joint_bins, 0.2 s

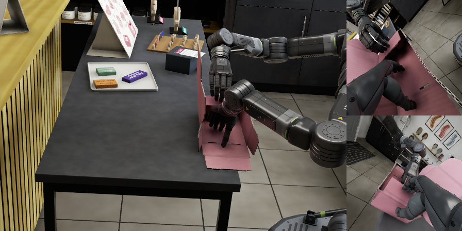R joints 81 2 -63 68 105 -71 -53, 474 165 880, -10 29 -95, -32 90 31, 55, tips 15 11 124, 21 81 125, 4 82 125, -12 82 122, -27 84 109. L joints 27 76 -17 115 97 -62 -46, 433 318 816, 17 4 -99, -38 92 -3, 96, tips 15 10 122, 20 -97 126, 4 -106 125, -12 -107 121, -28 -103 103. Torso joints 180. Base. Camera 121 1846 1614, 27 -86 -43, -94 -33 7

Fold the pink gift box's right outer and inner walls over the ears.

128 128 128 128 128 128 128 146 128 128 128 128 128 128 128 128 128 128 128 128 128 128 128 128 128 128 128 128 128 128 246 128 128 128 128 128 128 128 128 128 128 128 128 128 128 128 128 128 128 128
